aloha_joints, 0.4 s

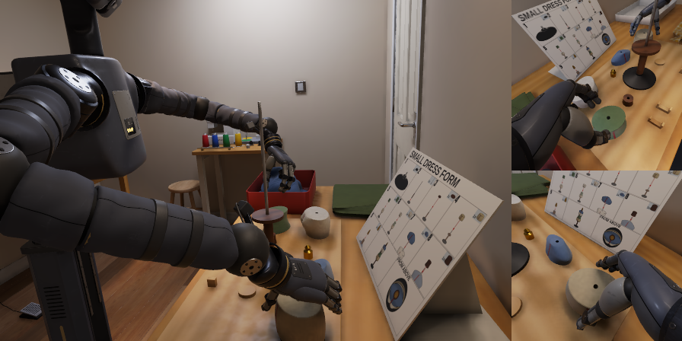R joints 42 78 -75 102 96 -20 9, 471 -323 875, -7 43 -90, 99 14 0, 96, tips 15 -13 123, 22 101 126, 4 106 125, -12 106 121, -28 105 102. L joints 65 59 -83 98 111 -45 -16, 484 172 941, -32 -30 -90, -69 73 0, 50, tips 15 -14 124, 23 -79 125, 6 -79 125, -10 -40 66, -21 -39 60. Torso joints 760. Base. Camera 394 -878 1270, 3 97 -25, 100 -5 -8
[1.137, 1.023, -1.456, 1.711, 1.933, -0.791, -0.276, 0.52, 0.015, -0.014, 0.124, 0.023, -0.079, 0.125, 0.006, -0.079, 0.125, -0.010, -0.040, 0.066, -0.021, -0.039, 0.060, 0.735, 1.353, -1.301, 1.780, 1.668, -0.343, 0.161, 1.00, 0.015, -0.013, 0.123, 0.022, 0.101, 0.126, 0.004, 0.106, 0.125, -0.012, 0.106, 0.121, -0.028, 0.105, 0.102, 0.760, 0.000, 0.000, 0.000]

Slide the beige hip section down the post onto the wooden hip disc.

[1.137, 1.024, -1.456, 1.712, 1.933, -0.790, -0.276, 0.52, 0.015, -0.014, 0.125, 0.023, -0.080, 0.125, 0.006, -0.079, 0.125, -0.010, -0.041, 0.065, -0.021, -0.039, 0.059, 0.689, 1.307, -1.303, 1.720, 1.715, -0.304, 0.076, 1.00, 0.015, -0.013, 0.123, 0.021, 0.107, 0.123, 0.004, 0.106, 0.125, -0.012, 0.107, 0.121, -0.028, 0.104, 0.102, 0.760, 0.000, 0.000, 0.000]
